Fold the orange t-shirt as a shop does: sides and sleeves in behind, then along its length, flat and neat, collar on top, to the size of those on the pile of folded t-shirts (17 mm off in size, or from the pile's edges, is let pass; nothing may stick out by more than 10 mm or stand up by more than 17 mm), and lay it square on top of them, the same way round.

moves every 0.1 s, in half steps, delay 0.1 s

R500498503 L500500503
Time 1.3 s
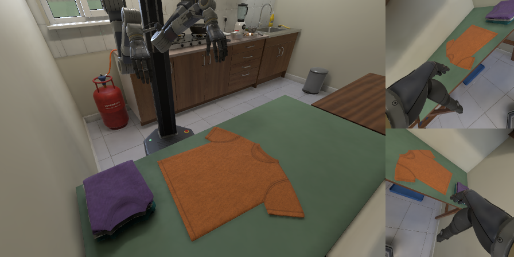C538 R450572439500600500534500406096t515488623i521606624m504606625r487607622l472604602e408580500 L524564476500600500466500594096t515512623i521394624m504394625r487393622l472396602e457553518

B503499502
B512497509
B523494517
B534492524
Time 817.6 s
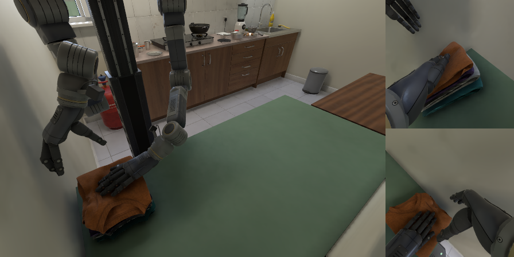C538 R427585331510599506435512425096t515488623i521606624m504606625r488607622l472605602e405581397 L445633343470593479577537552030t555396574i527356596m504345600r482354597l460377585e486579439

L500512503m500503504
L499498501500500500500m500504505
L500496503501500499500i500502502r499503503
L500502503m500504505r499503503
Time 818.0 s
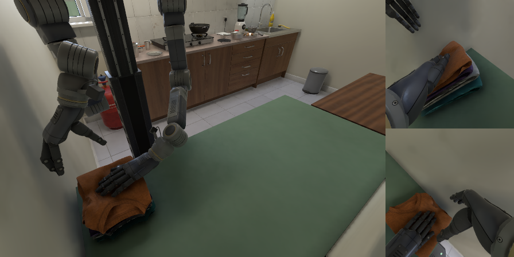C538 R427585331510599506435512425096t515488623i521606624m504606625r488607622l472605602e405581397 L445633342468592478576538552030t555396574i527356596m504345600r483354596l460377585e486579439

Lm500504504r499502503
Lr499502503
hold
hold
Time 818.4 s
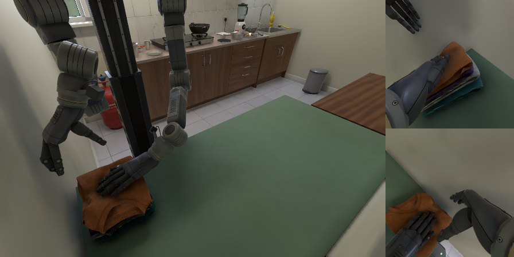C538 R427585331510599506435512425096t515488623i521606624m504606625r488607622l472605602e405581397 L445633342469592478577538552029t555396574i527357597m504347602r482355597l460377585e486579439

hold
L500502503504500498500
L502504504
L502504504503500497500i500500501
L499504501
L496504502503500497500
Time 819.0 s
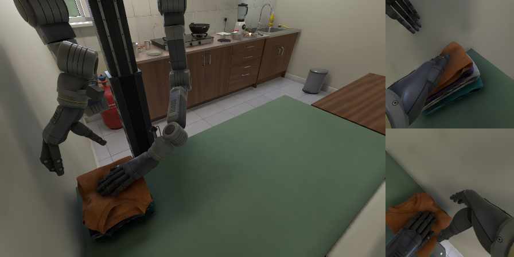C538 R427585331510599506435512425096t515488623i521606624m504606625r488607622l472605602e405581397 L445633343469593479577538552029t555396574i527356597m504347601r482355597l460377585e486579439

L496504502i500500499m500504504
L496506499i501499498
L496506499m500503504
L494506500i500499498
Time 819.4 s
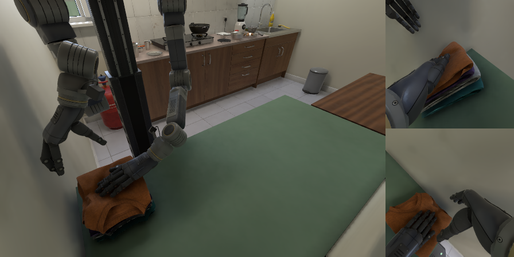C538 R427584331510599506435511425096t515488623i521606624m504606625r488607622l472605602e405581397 L444633342469593479577538552028t555396574i527357598m505347602r482355597l460377585e486578438

L493506499
L493504499i500499497
L493506499i500498495
L493506499
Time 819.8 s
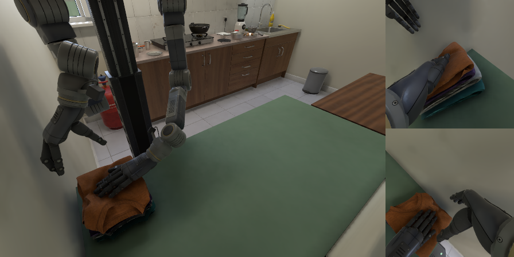C538 R427585331510599506435511425096t515488623i521606624m504606625r488607622l472605602e405581397 L443633341469593479577538552028t555396574i527358599m505347603r482355598l460377585e486578438

L493506499i500498494
L493504499i500500498r500501502
L494504500i500501502m500502503
L494506500i500501504
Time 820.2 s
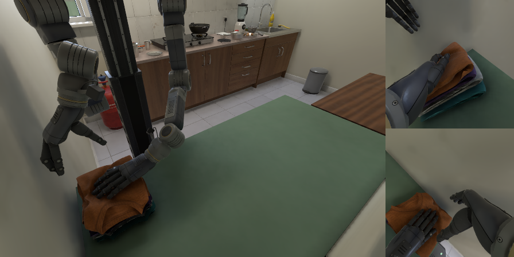C538 R427585331510599506435512425096t515488623i521606624m504606625r488607622l472605602e405581397 L442633341469593479577538552029t555396574i527356593m504347603r482355597l460377585e486578437

Li500502504m500503502
L496504502i500501503r500501501
hold
Lm500503502r501501501
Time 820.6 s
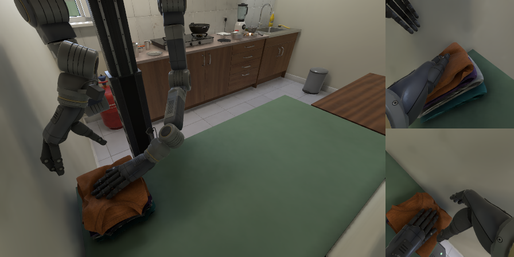C538 R427584331510599506435511425096t515488623i521606624m504606625r488607622l472605602e405581397 L442633340469592478576538552029t555396574i527356597m505348604r482355598l460377585e486578436

Lm500503501
hold
Lm499500497
Li500500499
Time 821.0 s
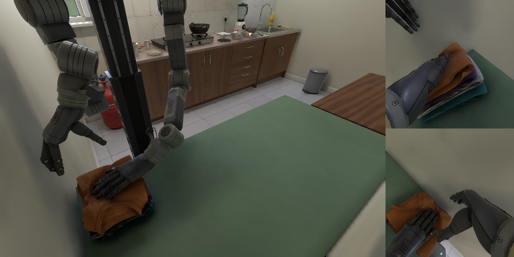C538 R427585331510599506435512425096t515488623i521606624m504606625r488607622l472605602e405581397 L442633340469593479576538552029t555396574i527356597m505348602r482355598l460377585e486578436

Li500500499
Li500500499m500501501
Li500501499m500501502
Li500501499
Li500501498m500502503r500502501
L500496503m500502503
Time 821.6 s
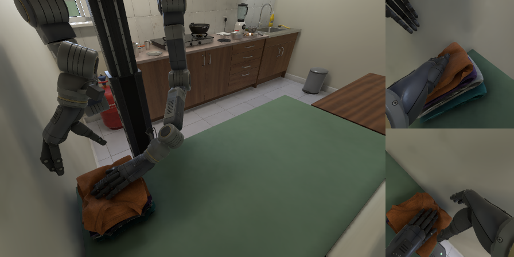C538 R427585331510599506435512425096t515488623i521606624m504606625r488607622l472605602e405581397 L442633340469593479577538552029t555396574i527357598m504347601r483355597l460377585e486578436

L500488503i501498495m500502503
L500476503504500496500i501499496m500502503
L502466504i500500501m500501502r500501501
L507464507503498497500m500499500r500500501
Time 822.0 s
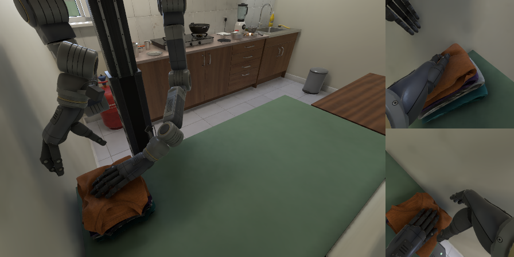C538 R427585331510599506435512425096t515488623i521606624m504606625r488607622l472605602e405581397 L442631341470593480577536553028t555396574i527356594m504348603r482356598l460377585e486578437

L511470512503494497500m500498498r500499500
L518478519503490497500i500502503r500499499
L527482524503488497500i500501502r500499499
L533486532501486499500i500500501
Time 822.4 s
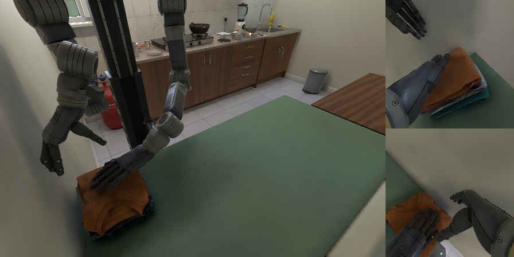C538 R427585331510599506435512425096t515488623i521606624m504606625r488607622l472605602e405581397 L445624343473594481575533557029t555396574i527357597m504347603r482356598l460377585e486579441

L539488537501486499500i500499499
L542490540503486497500
L544490541501486496500
L542494540503486497500
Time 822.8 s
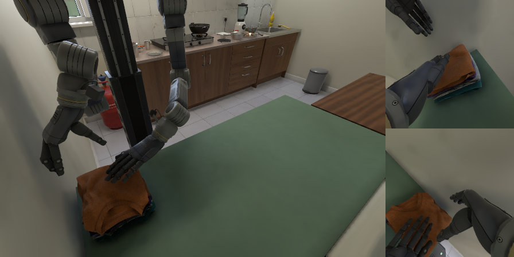C538 R427585331510599506435512425096t515488623i521606624m504606625r488607622l472605602e405581397 L453622350477595479569531565029t555396574i527357597m504347602r482355597l460377585e485582452

L541496539503486497500
L538498536503484497500
L536498535503482497500
L535498533503482497500
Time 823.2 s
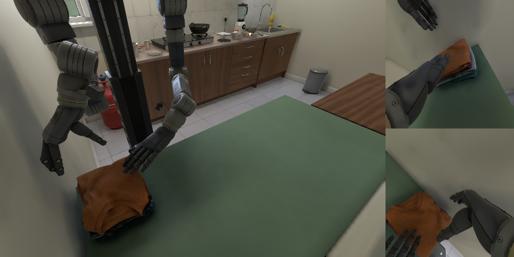C538 R427585331510599506435512425096t515488623i521606624m504606625r488607622l472605602e405581397 L463621358482596478562528573029t555396574i527357597m504347602r482355597l460377585e481583463

L536500535503484497500
L535500536504484498500
L533500535504482498500
L535500533503482497500
